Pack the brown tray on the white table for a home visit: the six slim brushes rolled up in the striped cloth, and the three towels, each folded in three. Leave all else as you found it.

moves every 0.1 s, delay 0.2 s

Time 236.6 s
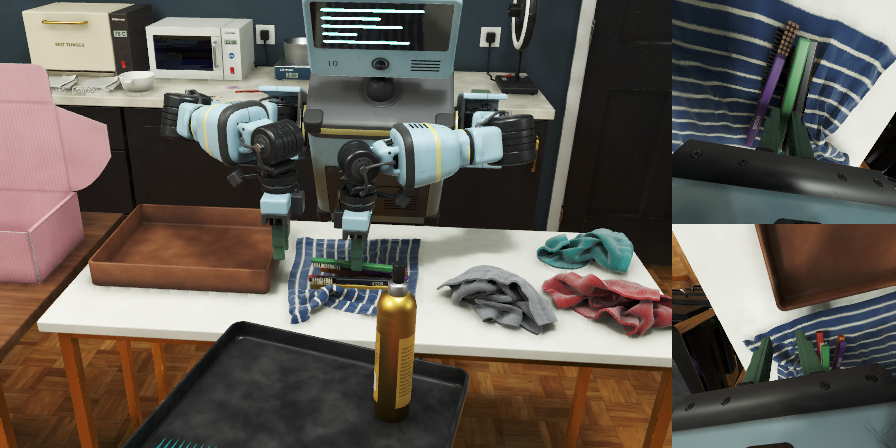C525 R478647530500600500510500599031e426597587 L514660541501600500485500401012e588601561

L500505500
L500504500
hold
hold
hold
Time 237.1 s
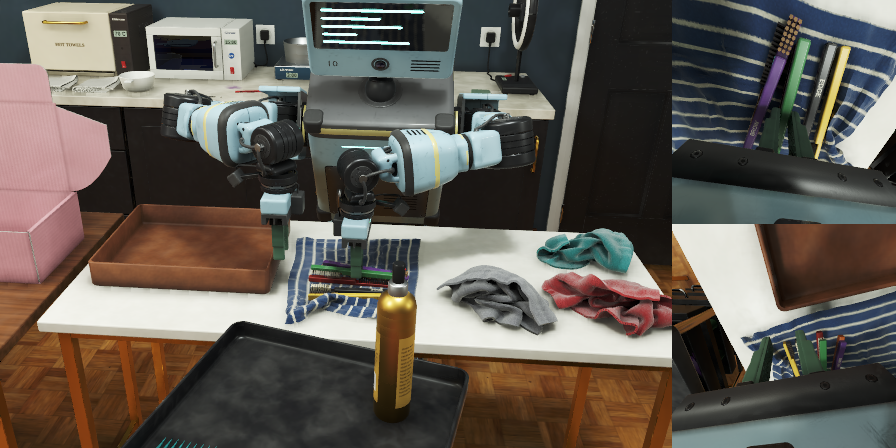C525 R478647530500600500510500599031e426597587 L513664541501600500485500401012e588602561

L500500500500500500506
hold
hold
hold
hold
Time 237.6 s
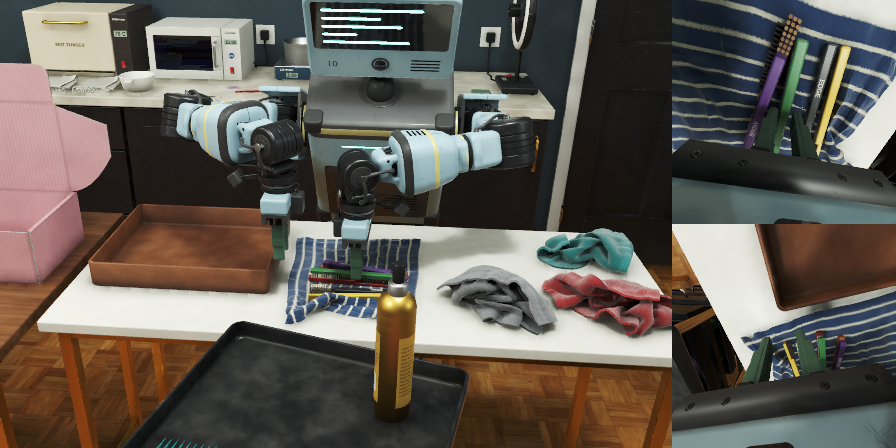C525 R478647530500600500510500599031e426597587 L514664541501600500485500401018e588602561

hold
L500498500
L500496500
L500493500
L500490501500500500503
L500488502500501500500
L499489505500502500503
L499490508500504500500
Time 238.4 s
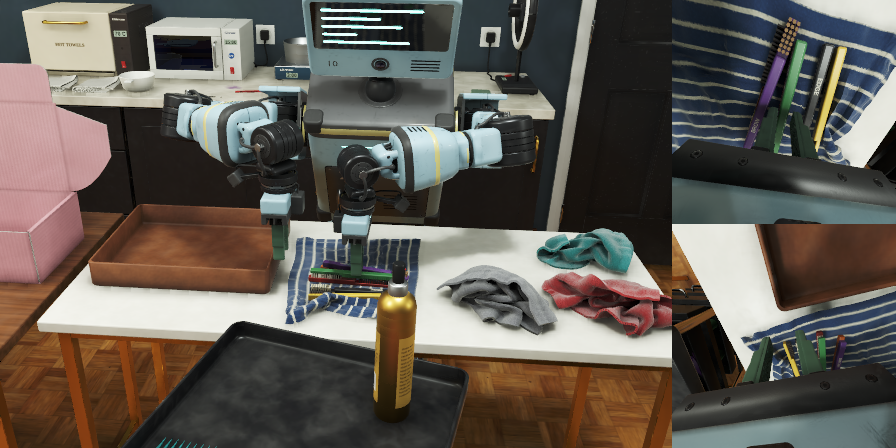C525 R478647530500600500510500599031e426597587 L514661541501600500485500401020e588600562

L498492511500506500504
L498494512500507500500
L498497512500507500500
L498498510501506500500
L499499506501504500500
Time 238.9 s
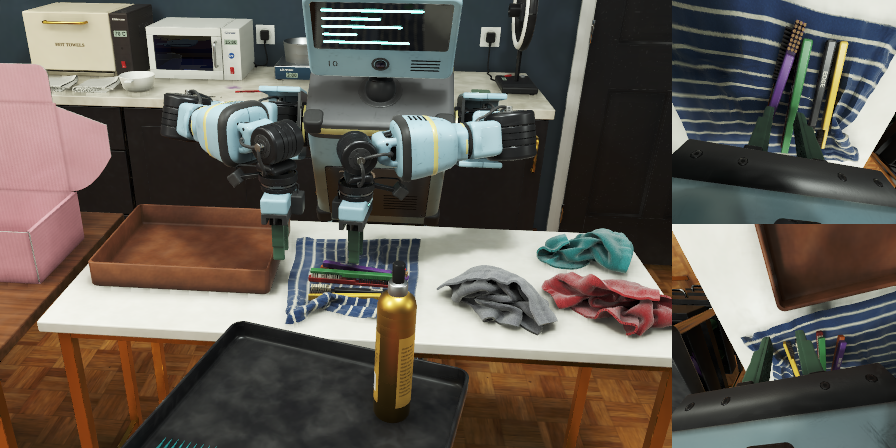C525 R478647530500600500510500599031e426597587 L513656546501600499477499403027e588598562

L499500503
hold
hold
hold
L503501500
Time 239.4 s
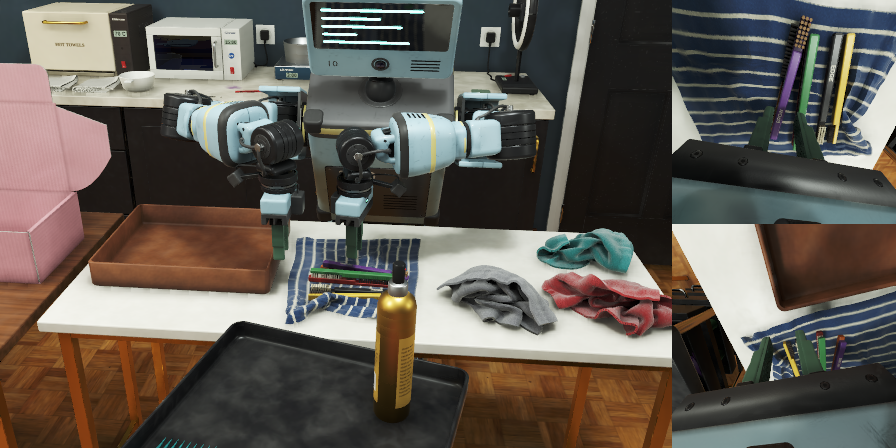C525 R478647530500600500510500599031e426597587 L512656549501600500471500404027e588598562

L506502499500501500497
L508504498
L509506498500501500500e508499500
L510508498500501500500
L509510498500501500500
L505512499500501500500
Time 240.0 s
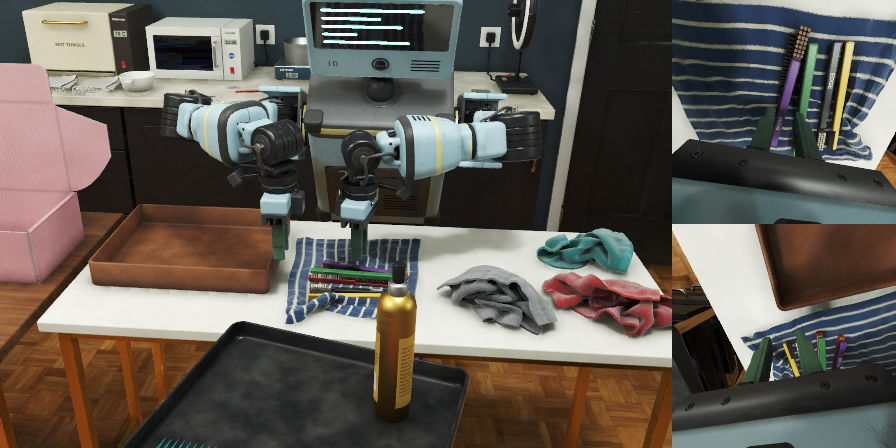C525 R478648530500600500510500599031e426597587 L515657548500600500470500405024e591598562

L502513499
L501512499
L500510500
L500509500
L500505500
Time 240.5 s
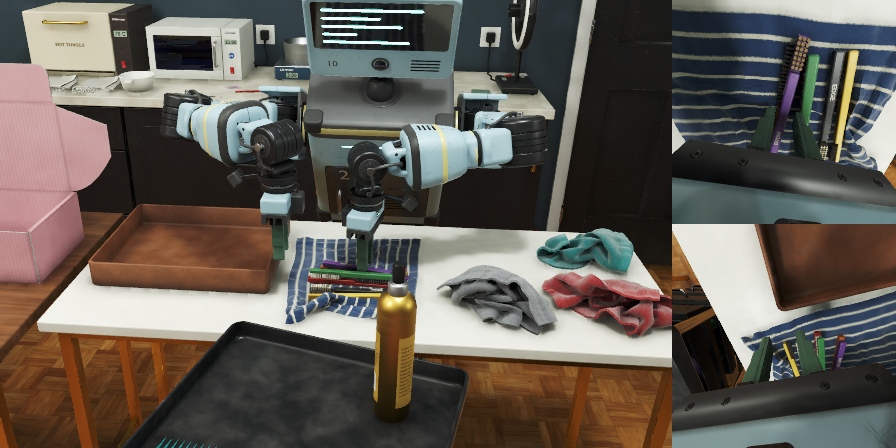C525 R478647530500600500510500599031e426597587 L518663548500600500468500405024e594601561

hold
hold
hold
L500500500500500500497
hold
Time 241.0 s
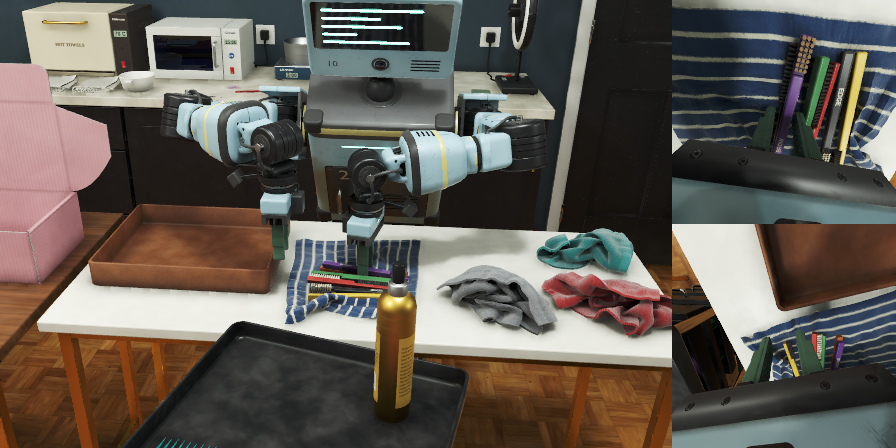C525 R478647530500600500510500599031e426597587 L518666548500600500468500405024e594602561

L500500500500500500497
hold
L500500500500500500497
hold
L500500500500500500497
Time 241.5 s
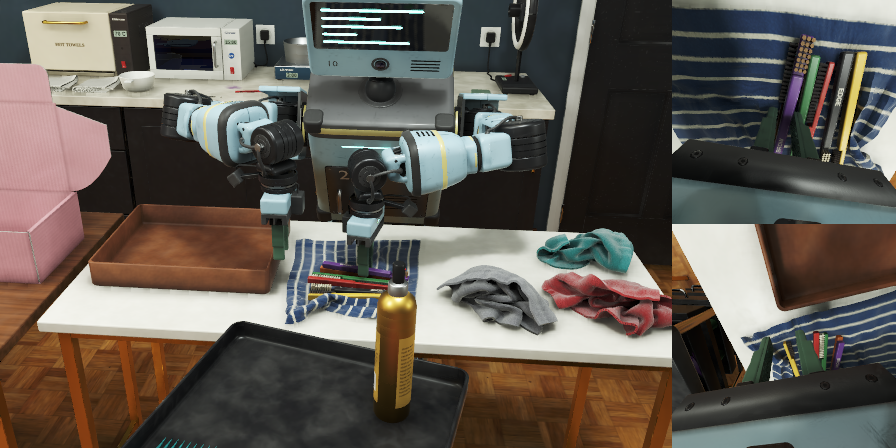C525 R478647530500600500510500599031e426597587 L518666548500600500468500405019e594602561

hold
L500500500500500500497
hold
L500500500500500500497
hold
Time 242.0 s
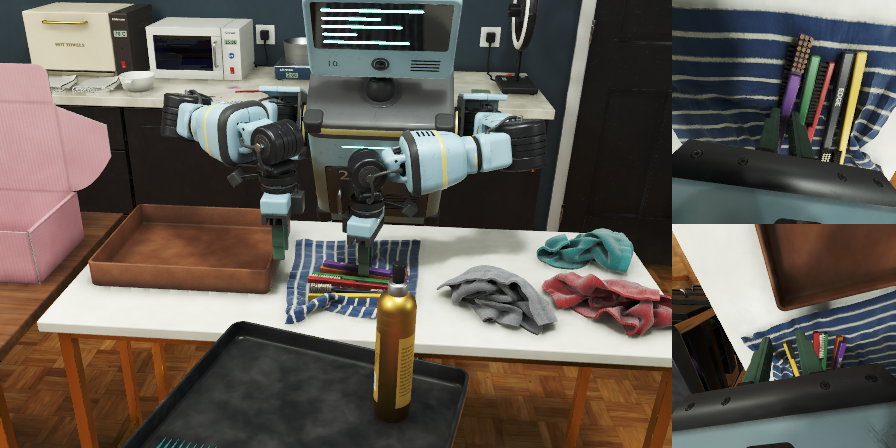C525 R478647530500600500510500599031e426597587 L518666548500600500468500405012e594602561

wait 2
L499497500
L499494500
L500490501
L500487502500499500500
L498486505500496500500
L496488510500493500500
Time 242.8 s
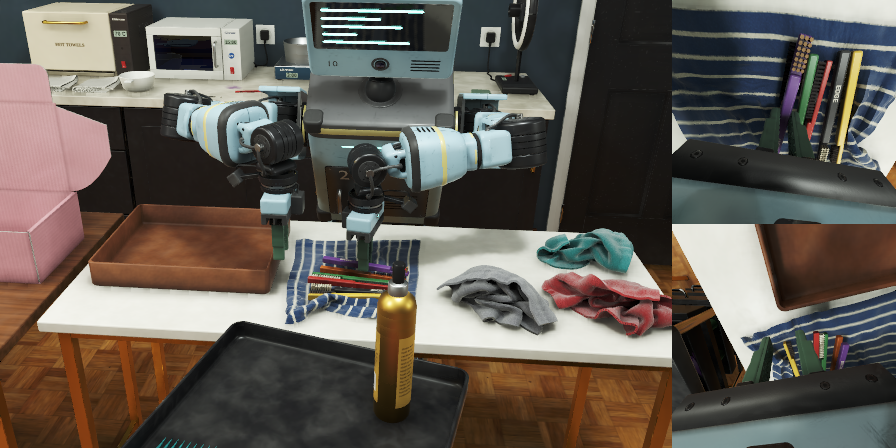C525 R478647530500600500510500599031e426597587 L518663548500600500469500405012e594601561

L494493515500489500500e496489503
L493498517500488500500
L494502515500489500500
L495506513500491500500
L497509508500494500500
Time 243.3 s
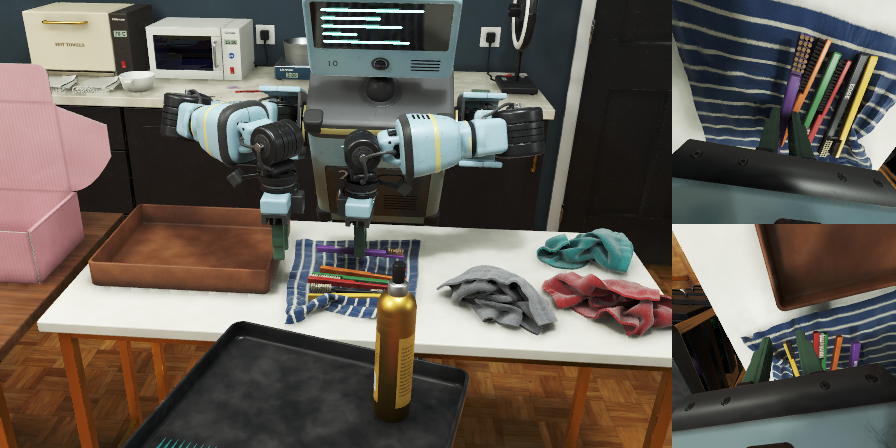C525 R478647530500600500510500599031e426597587 L515659555501600500485500401012e592597562

L499512504
L500514500
L500514500
L500511500
L500509500
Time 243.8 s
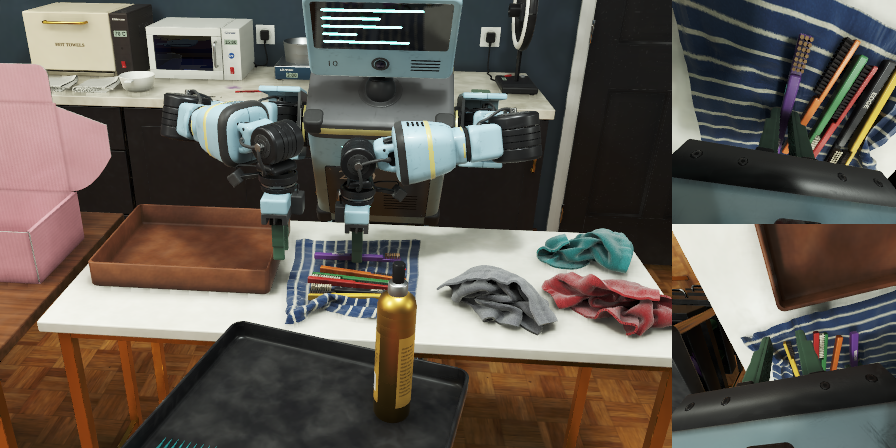C525 R478647530500600500510500599031e426597587 L514664558501600500492500400012e591599562

L500507500
L500505500
hold
hold
hold
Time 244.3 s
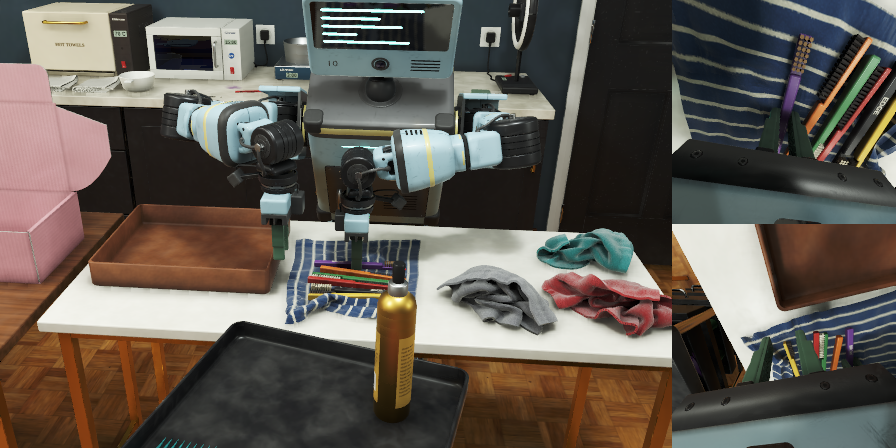C525 R478647530500600500510500599031e426597587 L514668558501600500492500400012e591601561

L500500500500500500507
hold
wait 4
L500498500
L500495500
L500491500e501492502
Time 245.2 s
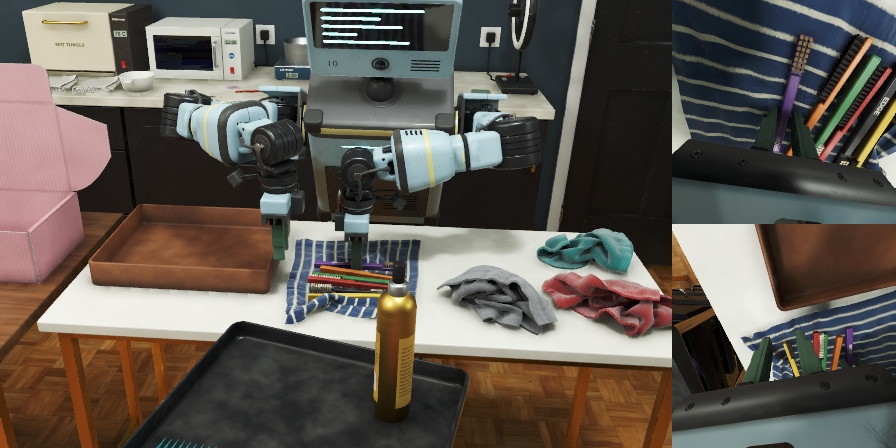C525 R478647530500600500510500599031e426597587 L514668558501600500492500400019e591602561

L500488500
L500485499
L500482499
L501483496500503500500
L502487493500506500504
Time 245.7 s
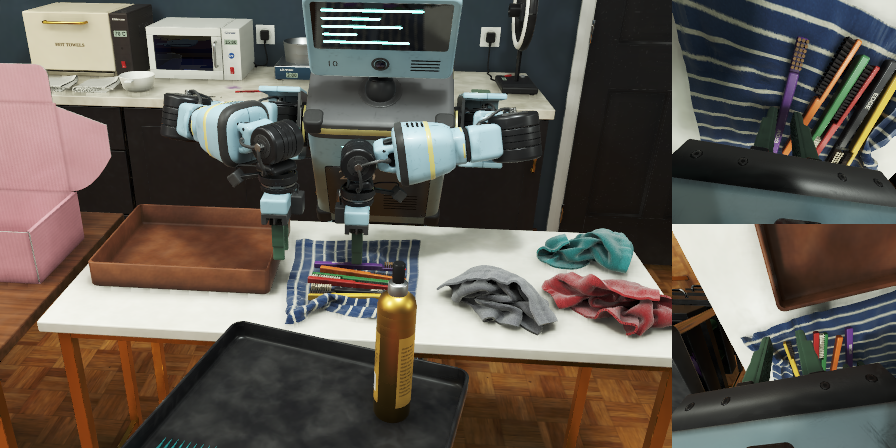C525 R478647530500600500510500599031e426597587 L514663558501600500492500400019e591598562

L503491490500508500500
L504494487500510500500
L504497486500511500500
L503499487500510500503
L502500490500508500500
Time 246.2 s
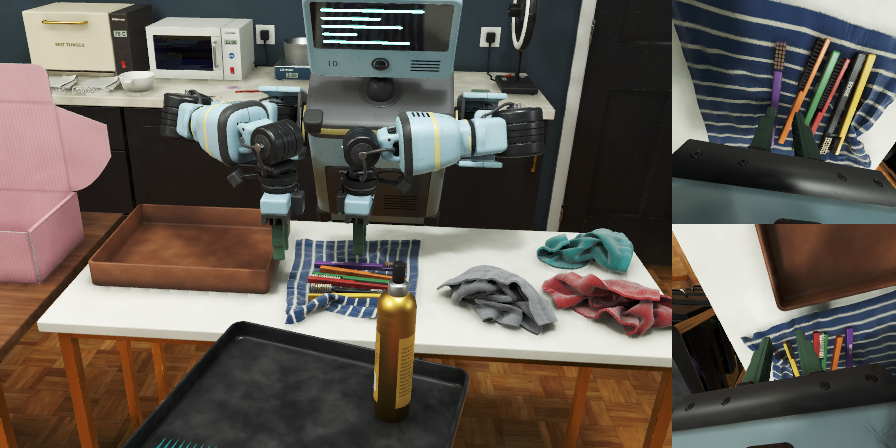C525 R478647530500600500510500599031e426597587 L516657553500600500480500402023e592597562

L502500493500505500500
L501500496
hold
hold
L498503501500500500497e497496501
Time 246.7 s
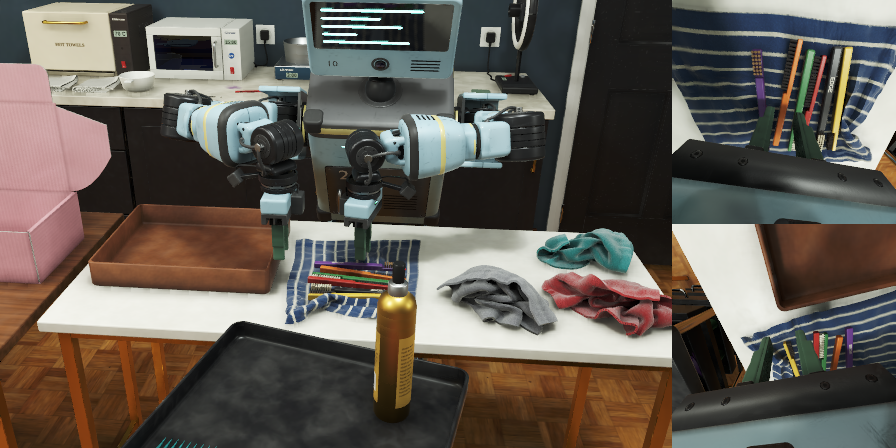C525 R478647530500600500510500599031e426597587 L517656548500600500469500405026e593598562

L495506501e495500500
L493510501500499500497e493504499
L493514502500498500500
L493516501
L494517501
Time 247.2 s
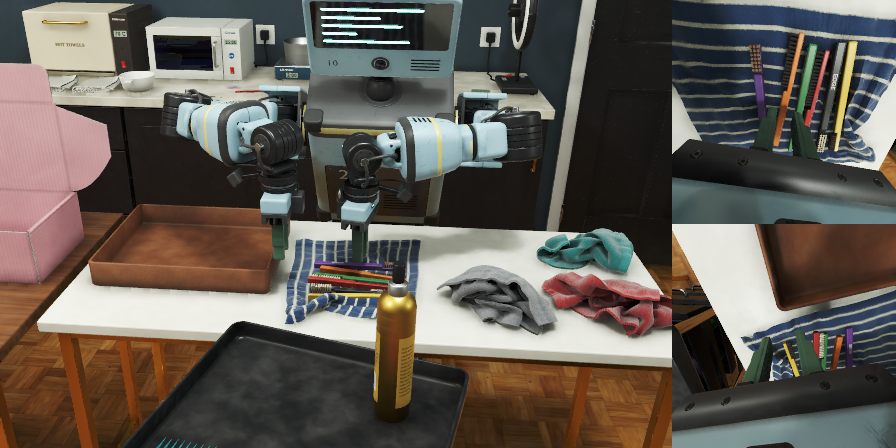C525 R478647530500600500510500599031e426597587 L515659549500600500469500405020e591599562

L497516501
L499512501
L500508500500499500497
L500507500
hold
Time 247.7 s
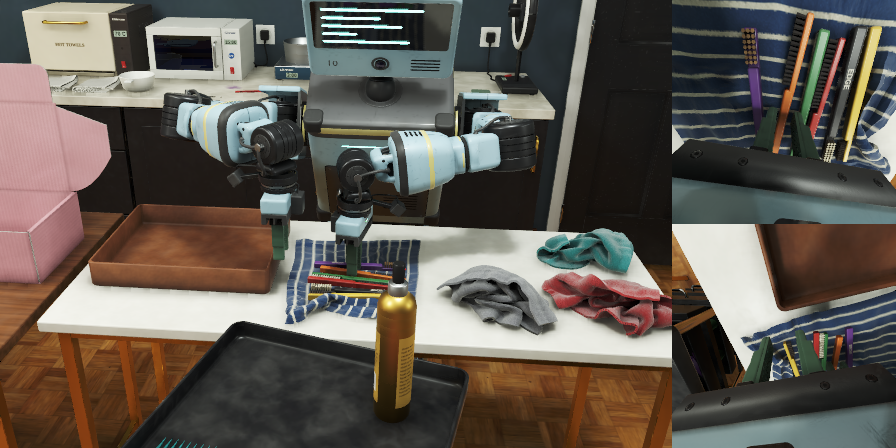C525 R478647530500600500510500599031e426597587 L512666549500600500470500405020e589603561

L500500500
L500500500
hold
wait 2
L500500500500500500497
hold
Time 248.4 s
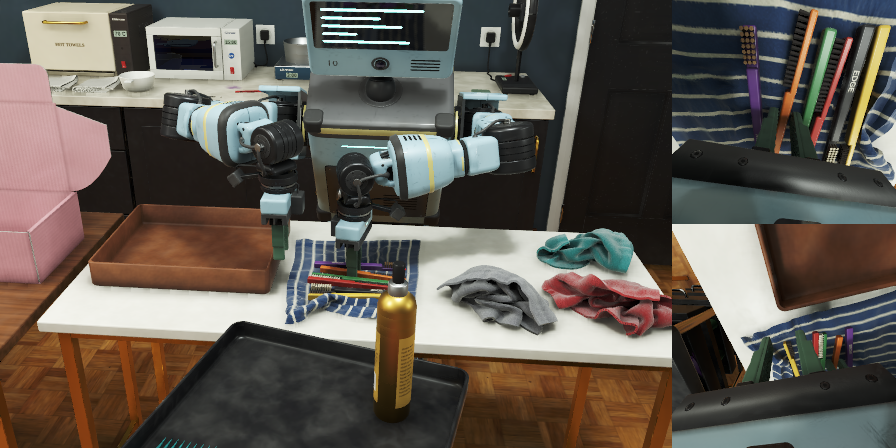C525 R478647530500600500510500599031e426597587 L512668549500600500471500404017e588604561

L500500500500500500497
hold
L500500500500500500497
hold
hold
hold
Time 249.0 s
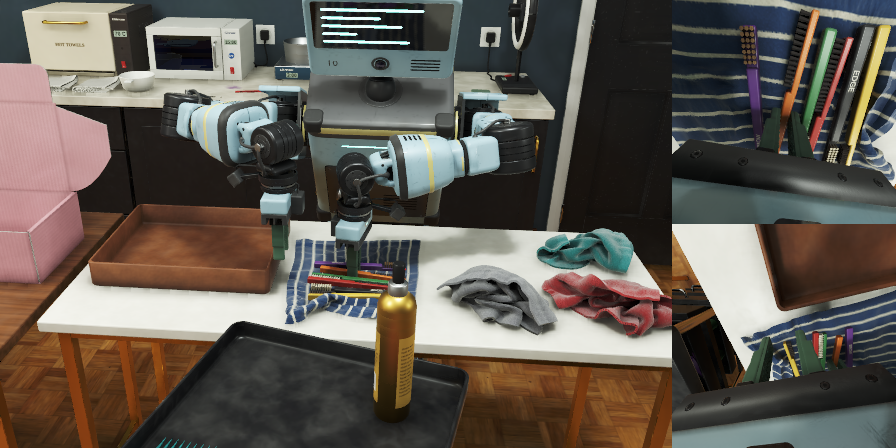C525 R478647530500600500510500599031e426597587 L512668549500600500471500404011e588604561

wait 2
L500498500
L500496500
L500492500
L499490500500499500500
L498490500500497500500
L497492501500494500500
L496495501500491500500
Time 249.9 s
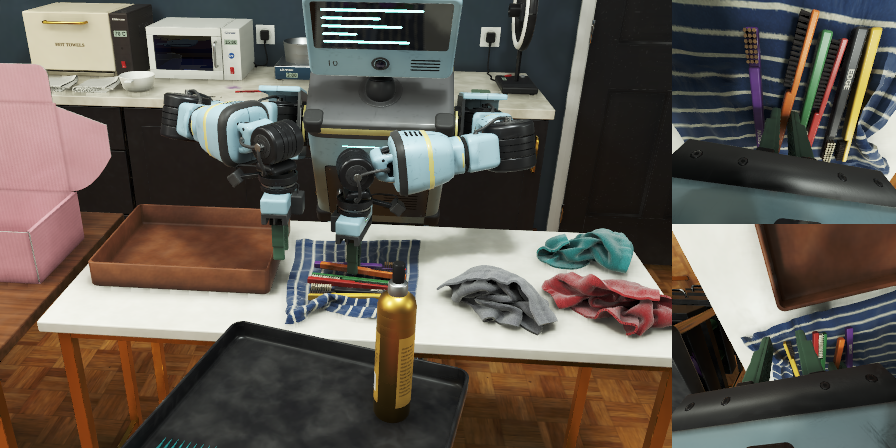C525 R478647530500600500510500599031e426597587 L512665549500600500472500404011e588603561

L495498501500490500500e495494502
L495501501500491500500
L496504501500492500500
L497507500500494500500
L499508500
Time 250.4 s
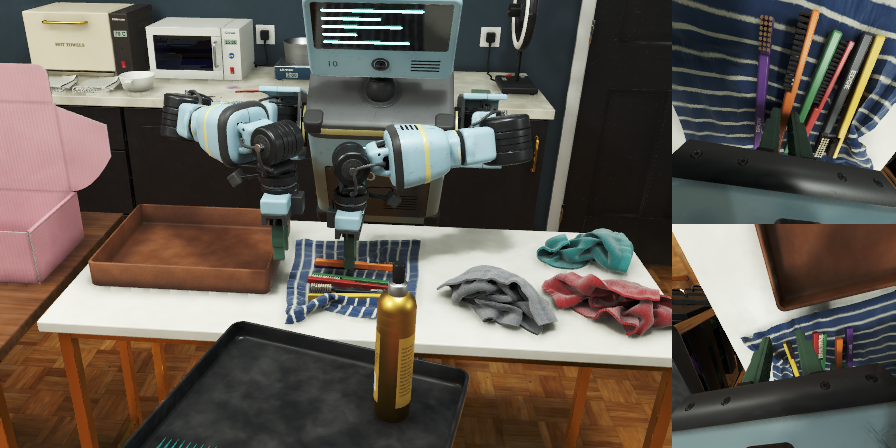C525 R478648530500600500510500599031e426597587 L510663550500600500486500401011e586600562

L500508500500499500500
L500508500
L500506500
L500503500
L500501500
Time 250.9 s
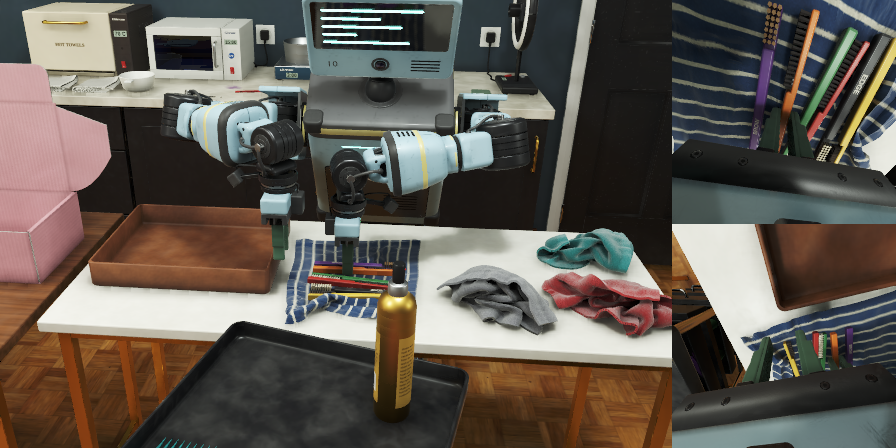C525 R478647530500600500510500599031e426597587 L509667550500600500492500400011e585602561

L500501500
hold
hold
L500500500500500500506
hold
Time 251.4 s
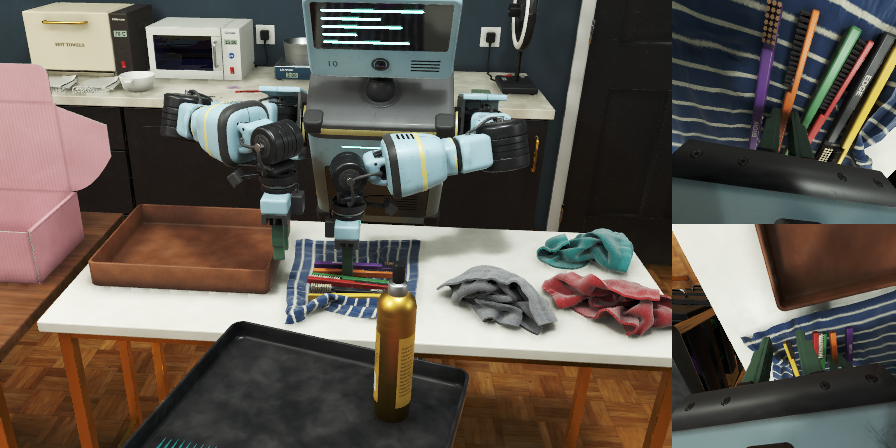C525 R478647530500600500510500599031e426597587 L509668550500600500492500400011e585603561

hold
hold
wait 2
L500498500
L500495500
L500491500
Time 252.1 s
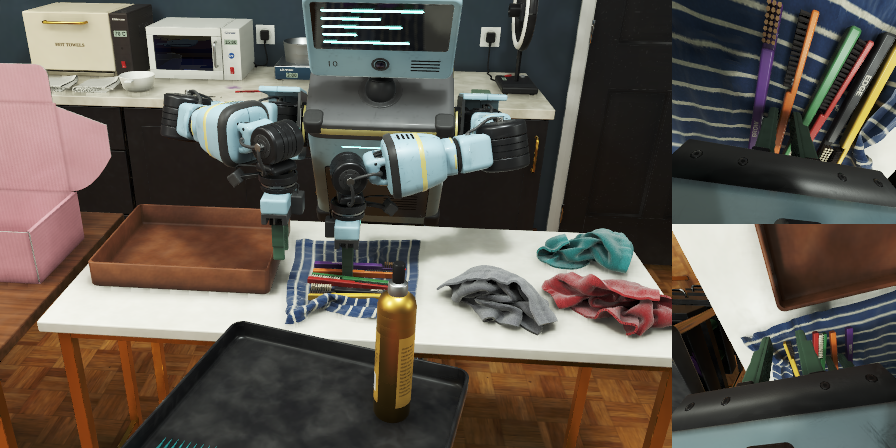C525 R478647530500600500510500599031e426597587 L509668550501600500492500400017e585603561

L500488500
L500484499
L500482499500500500504
L502484496500501500500
L503487493500503500507e502492502
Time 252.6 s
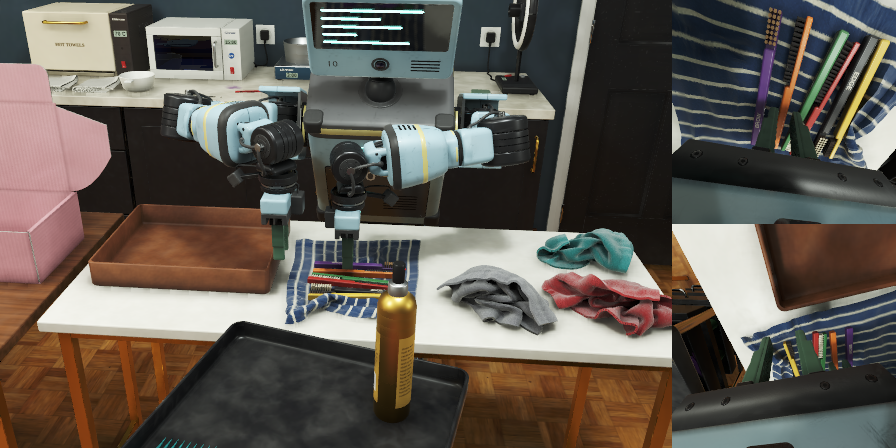C525 R478647530500600500510500599031e426597587 L509662550500600500492500400017e585601562

L505491488500504500500
L506494485500505500506
L506498485500506500500
L505499486500505500500
L504500489500504500500
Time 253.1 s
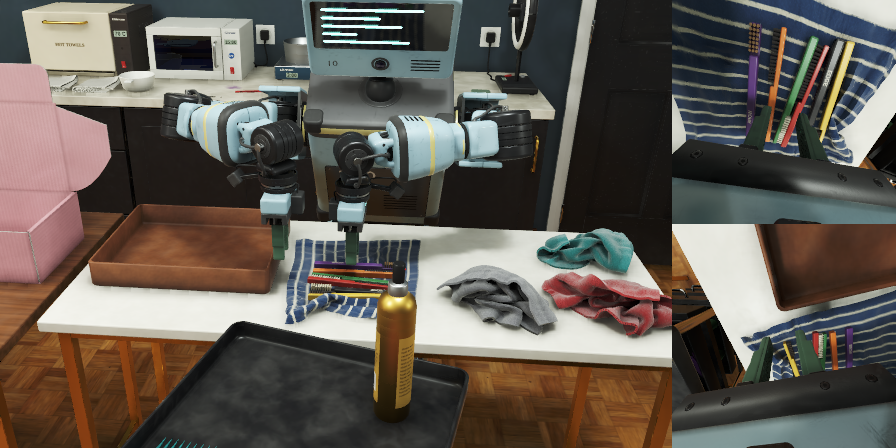C525 R478647530500600500510500599031e426597587 L512656544500600500485500401034e587598562

L503500493
L502500497500501500500
L501500499500501500503
hold
hold
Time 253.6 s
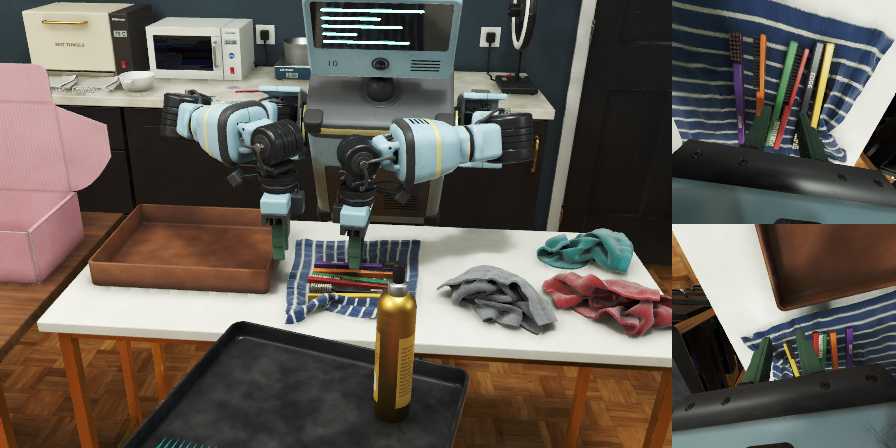C525 R478647530500600500510500599031e426597587 L513656540500600500480500402034e587599562

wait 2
L498502498500499500497
L496504495500498500500
L493506491500496500497
L491508488500495500500
L490511487500495500497
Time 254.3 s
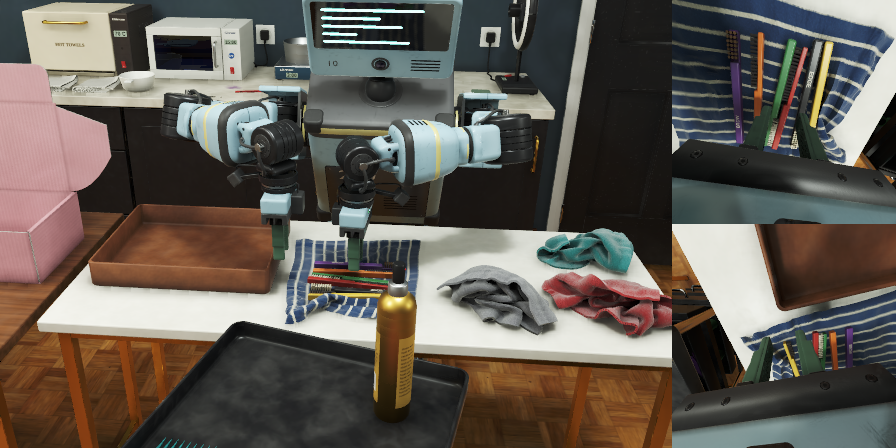C525 R478647530500600500510500599031e426597587 L512657539500600500481500402034e586600562

L490513487499496500500
L493514490499497500497
L495514493500498500500e490506500
L498512496500498500497
L499510499
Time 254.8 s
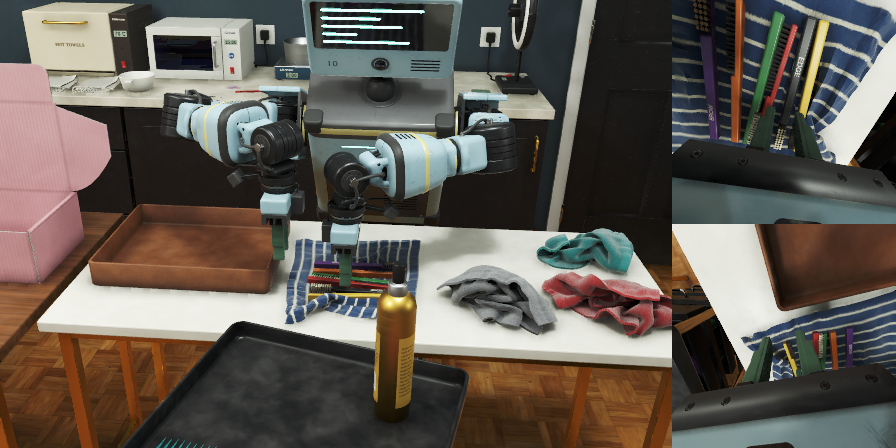C525 R478647530500600500510500599031e426597587 L508663533500600500489500401025e579605562

L500508500500500500497
L500508500500501500496
hold
hold
L500508501501500499497
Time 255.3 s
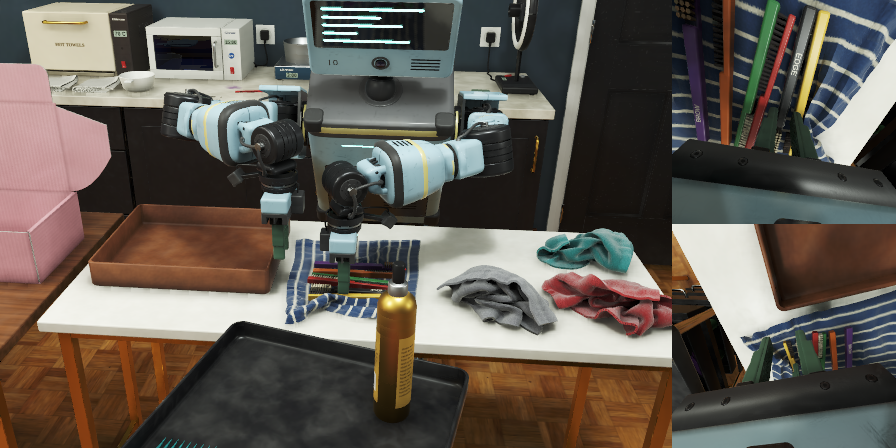C525 R478647530500600500510500599031e426597587 L507666531500600499491499400018e578606562

hold
L501508502502500499497
hold
L501509503502500500497
hold
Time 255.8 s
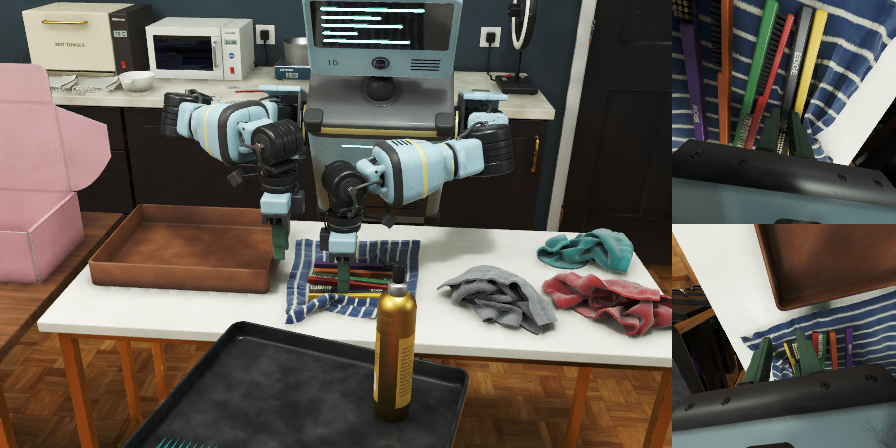C525 R478647530500600500510500599031e426597587 L507666531500600498491498400013e578606562

L500500499500500500500
hold
L500501499
hold
hold
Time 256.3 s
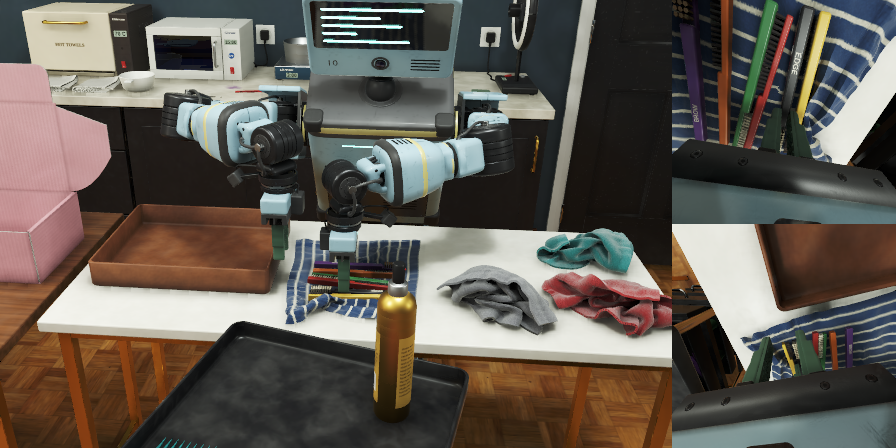C525 R478648530500600500510500599031e426597587 L507666531500600497491497400009e578605562

hold
hold
L500499500501500500497
L500498500
L500497501501500500503
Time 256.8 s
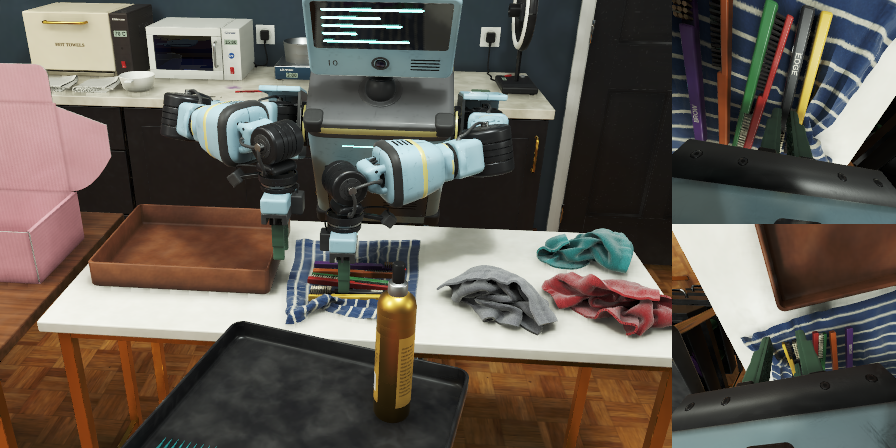C525 R478647530500600500510500599031e426597587 L507666531500600498491498400009e578606562

L499496501501500500514
L499495501
L500496501501501500504
L501497501
L501498500
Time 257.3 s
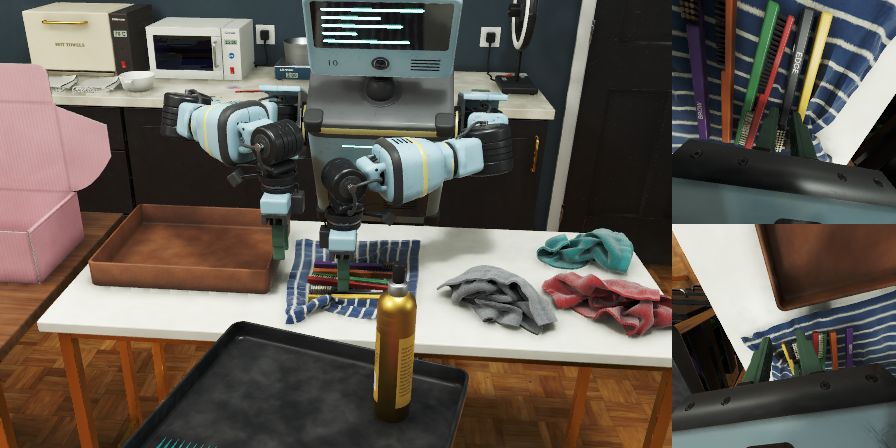C525 R478647530500600500510500599031e426597587 L507664531500600499491499400016e578605562

L500499500
hold
hold
L501500500
L502500499500499500505
L504500498500498500500
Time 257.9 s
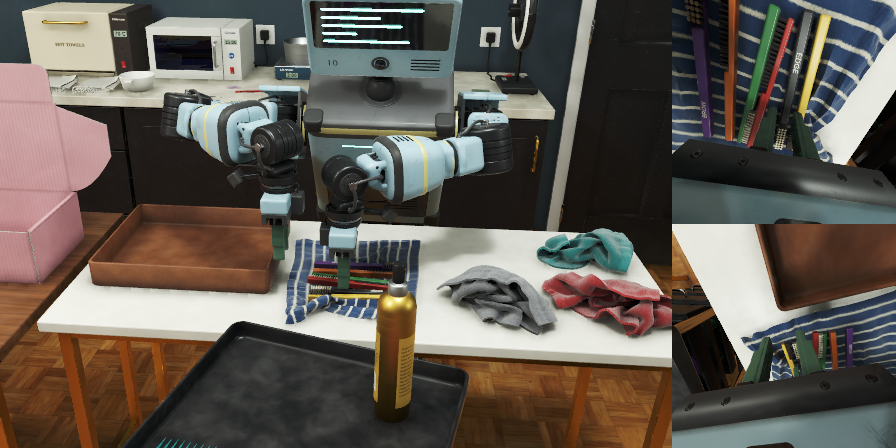C525 R478647530500600500510500599031e426597587 L507663532500600500490500400020e578605562

L506500497500498500510
L508499496500497500500
L510499496500497500505
L510500496500497500500
L509501496500497500503
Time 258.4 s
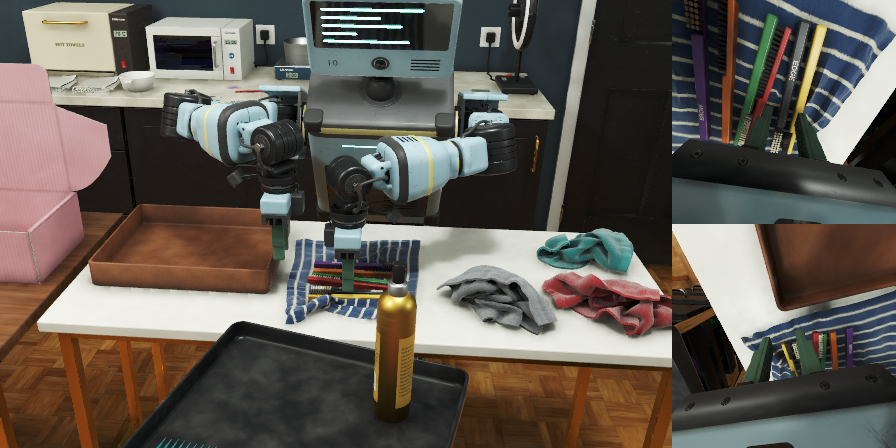C525 R478647530500600500510500599031e426597587 L509663530500600500494500400031e580605562

L507503497500497500500
L506504497
L504506498
L502508499
L500508500
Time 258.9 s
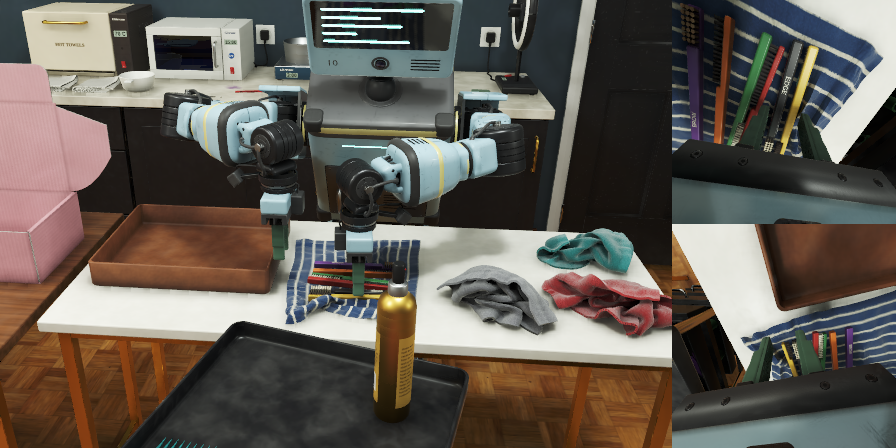C525 R478647530500600500510500599031e426597587 L514664528500600500499500400039e584605561

L500506500
L500505500
L500504500500499500500
Le499499500
hold
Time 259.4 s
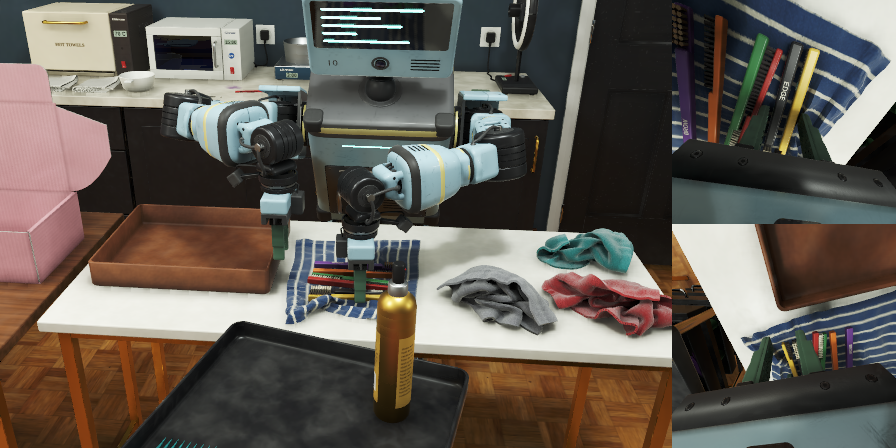C525 R478647530500600500510500599031e426597587 L514668528500600500499500400039e584607560

hold
hold
L500500500500500500497
hold
L500500500500500500497
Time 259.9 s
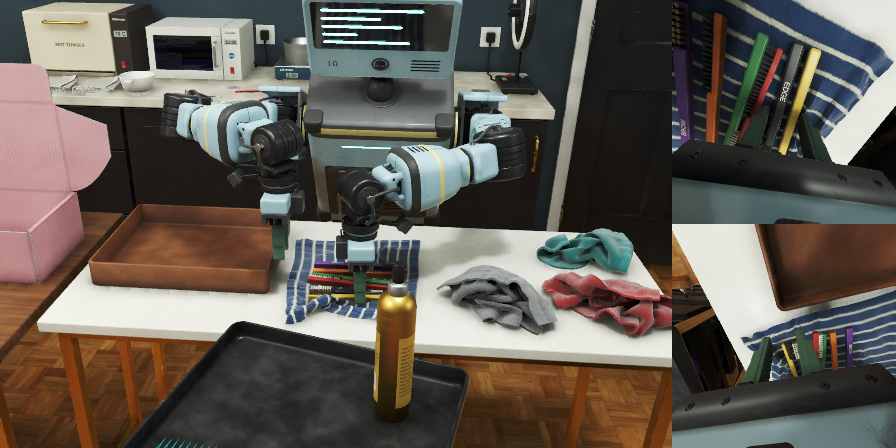C525 R478647530500600500510500599031e426597587 L514668528500600500499500400039e584607560

hold
L500500500500500500497
hold
L500500500500500500497
hold
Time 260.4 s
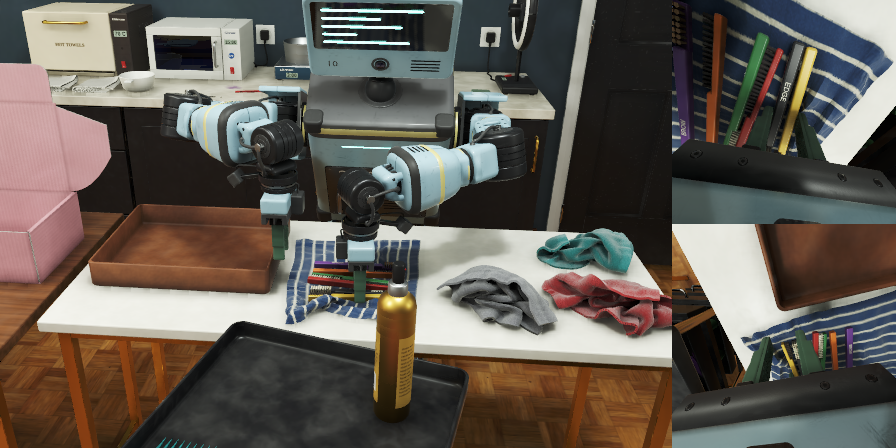C525 R478647530500600500510500599031e426597587 L514668528500600500499500400030e584607560

L500500500500500500497
hold
L500500500500500500497
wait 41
L500498500
L500495500
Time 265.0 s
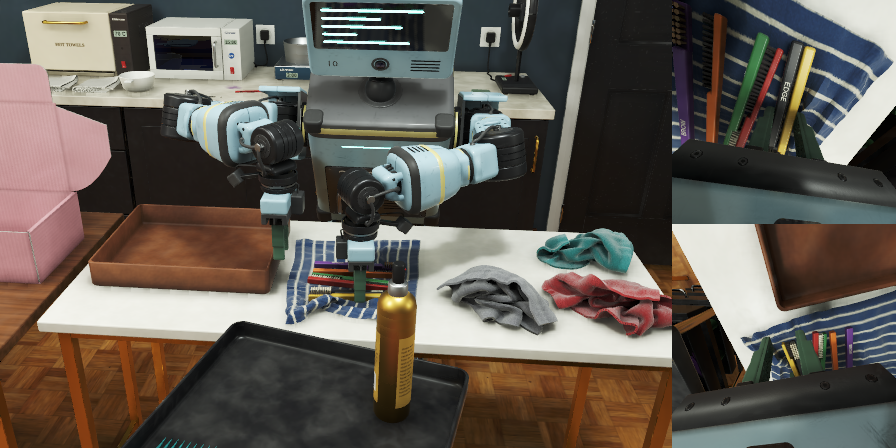C525 R478647530500600500510500599031e426597587 L514668528500600500499500400027e584607560

L500491501
L500489501
L500487502500501500500
L500486504
L501488507500501500500
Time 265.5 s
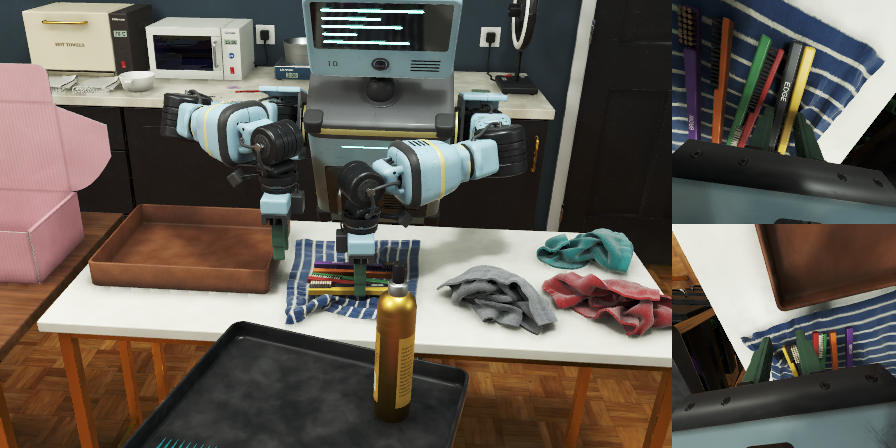C525 R478647530500600500510500599031e426597587 L514664528500600500499500400027e584606561

L501491511500501500500e505492501
L501495516501501500500e507490502
L501498519501502500500e507493501
L501500521500502500500
L500499522
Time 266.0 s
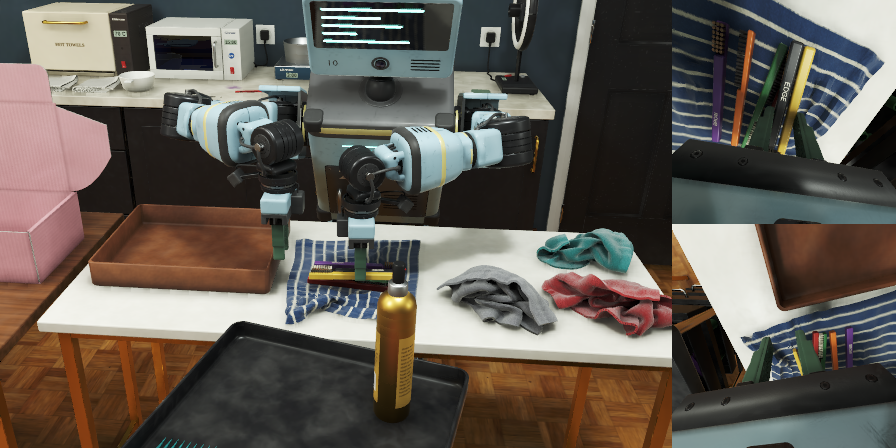C525 R478648530500600500510500599031e426597587 L515660534500600501497501400027e587601561

L501500522500502500500
L501500522
L501501520
L501502518501501500500
L500503514
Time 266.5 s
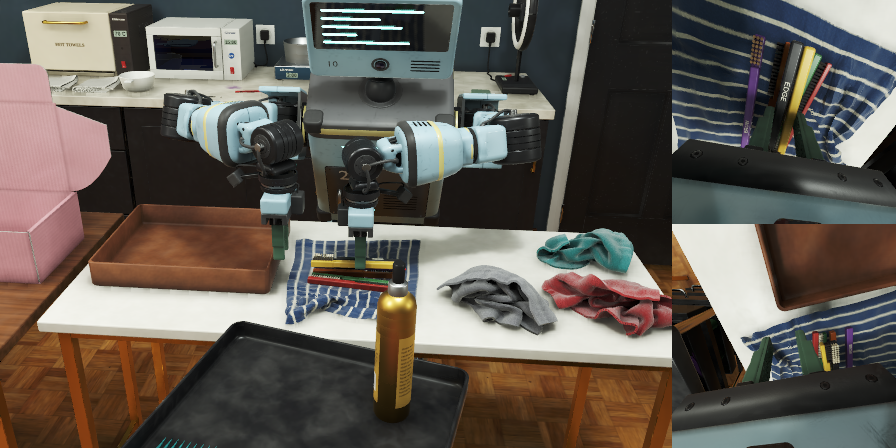C525 R478647530500600500510500599031e426597587 L515659546500600500494500400027e591600562

L500505510500501500500
L500507506
L500507503e501500500
L500505500e500500500
L500504500
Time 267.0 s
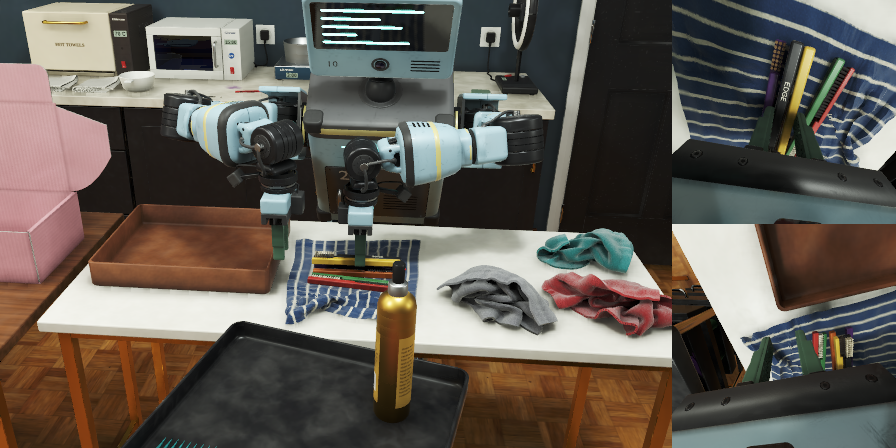C525 R478647530500600500510500599031e426597587 L516662552500600500493500400027e592600561

L500503500
R500500500
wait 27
L500501500
hold
L500502501
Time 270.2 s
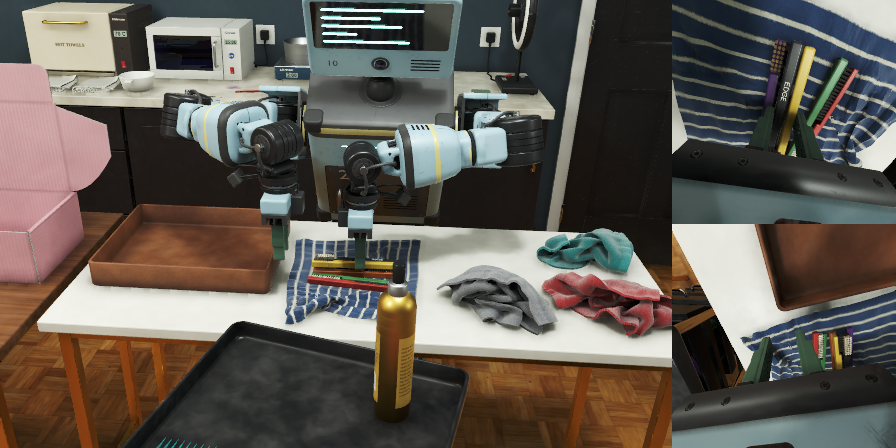C525 R478648530500600500510500599031e426597587 L516663552500600500493500400027e592600561

L500502501
L500503500
L500502500
hold
hold
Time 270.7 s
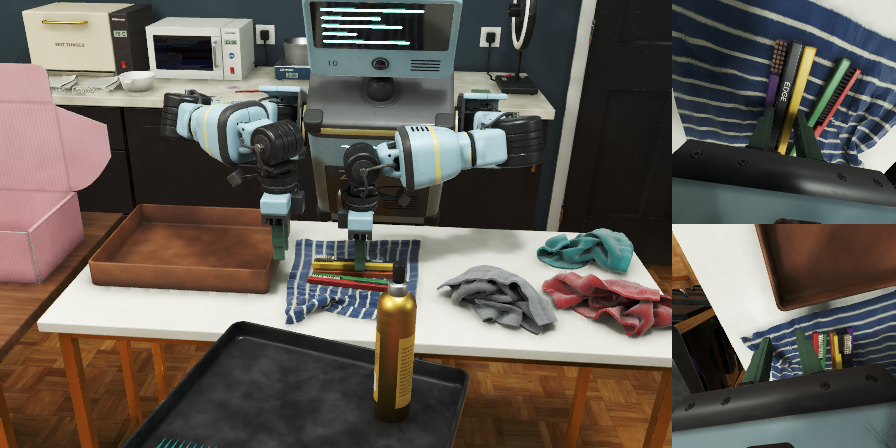C525 R478648530500600500510500599031e426597587 L516664552500600500493500400027e592601561

L500500500500500500507
hold
hold
hold
hold
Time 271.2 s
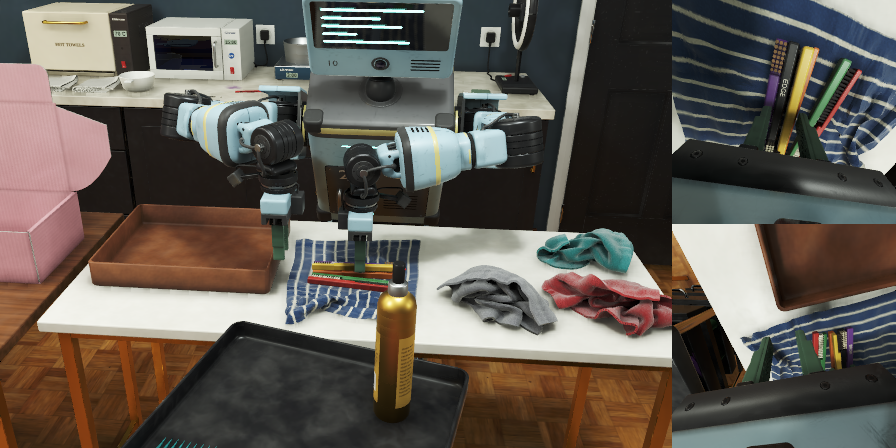C525 R478648530500600500510500599031e426597587 L516665552500600500493500400034e592601561

hold
L500498500
L500495500
L500492499500501501500
L500491497
L500490493500502500500
